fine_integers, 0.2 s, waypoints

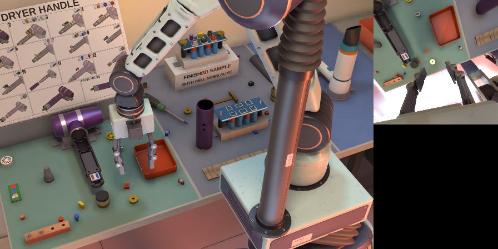R 254 321 139, 0 0 -100, -14 -99 0, 62. Base. Camera -633 562 1125, 67 -29 -68, -39 -92 0
25439,32095,13909,31300,-2147,5,6205,0,0,0

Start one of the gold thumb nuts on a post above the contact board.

25017,33545,8989,31413,179,40,6205,-9,-3,0
